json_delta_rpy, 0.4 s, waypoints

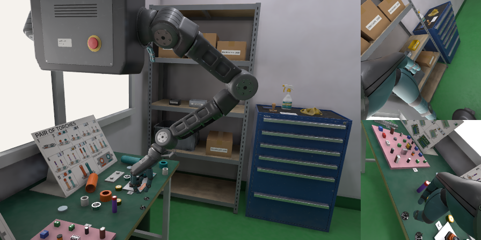R 42 -160 80, 1 0 -100, -60 80 -1, 9, tips 15 29 124, 16 61 125, 6 44 74, -10 40 66. L 680 99 589, 0 1 -100, -82 58 0, 96, tips 15 12 123, 21 -106 124, 4 -106 125, -13 -107 122. Base. Camera -742 -505 563, 94 24 -22, 26 -97 4

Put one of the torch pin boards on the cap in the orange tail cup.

{"right": {"position": {"x": -2.6, "y": -1.5, "z": -5.0}, "grip": 0.00, "thumb": {"thumb_x": 0.5, "thumb_y": 7.8, "thumb_z": -1.7}, "index": {"index_x": 0.6, "index_y": -7.0, "index_z": -1.8}, "middle": {"middle_x": 0.1, "middle_y": -0.4, "middle_z": -2.2}, "ring": {"ring_x": 0.0, "ring_y": 0.3, "ring_z": -2.1}}, "left": {"position": {"x": -0.1, "y": 0.0, "z": -0.2}}}
